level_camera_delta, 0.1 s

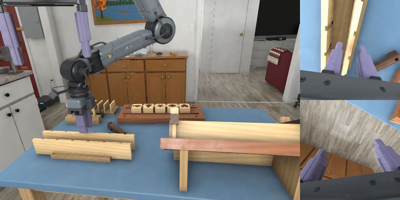R -163 37 324, 0 100 0, 89 0 46, 94. L -250 334 601, 0 100 0, 15 0 99, 30. Base. Camera 1263, -2 37 93, 100 5 0

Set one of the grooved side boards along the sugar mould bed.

L500512500500500499500 B500500500
